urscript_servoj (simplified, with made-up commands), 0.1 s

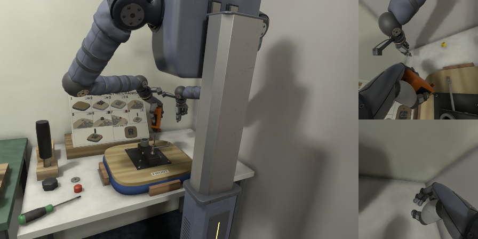R joints 25 22 -42 74 -3 -69 75, 578 -245 151, 0 0 -100, 81 -58 0, 16, tips 15 31 124, 24 63 125, 6 62 125, -10 40 66, -21 40 59. L joints 36 25 -70 98 42 -51 3, 429 -28 220, -4 -2 -100, -47 88 0, 34, tips 23 -22 124, 20 -73 125, 4 -69 125, -12 -63 121, -28 -68 109. Torso joints 924. Base. Camera -580 407 589, 82 -47 -31, -47 -88 8
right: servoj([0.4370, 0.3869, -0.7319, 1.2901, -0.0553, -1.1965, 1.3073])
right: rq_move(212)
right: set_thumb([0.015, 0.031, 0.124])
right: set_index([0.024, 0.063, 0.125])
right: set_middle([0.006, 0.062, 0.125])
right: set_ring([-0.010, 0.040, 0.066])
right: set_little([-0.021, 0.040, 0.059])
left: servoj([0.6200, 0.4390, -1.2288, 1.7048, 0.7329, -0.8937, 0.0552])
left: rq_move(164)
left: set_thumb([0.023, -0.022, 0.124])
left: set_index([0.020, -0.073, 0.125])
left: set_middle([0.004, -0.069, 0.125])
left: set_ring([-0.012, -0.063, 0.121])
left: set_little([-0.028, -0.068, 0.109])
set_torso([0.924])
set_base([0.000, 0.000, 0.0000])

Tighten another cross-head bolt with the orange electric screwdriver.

right: servoj([0.4359, 0.3875, -0.7321, 1.2924, -0.0562, -1.1974, 1.3082])
right: set_thumb([0.015, 0.030, 0.124])
left: servoj([0.5722, 0.4254, -1.1906, 1.7479, 0.5943, -0.9503, 0.2130])
left: rq_move(202)
left: set_thumb([0.010, -0.063, 0.106])
left: set_index([0.021, -0.046, 0.116])
left: set_middle([0.005, -0.060, 0.122])
left: set_ring([-0.012, -0.062, 0.121])
set_base([0.000, 0.000, 0.0003])
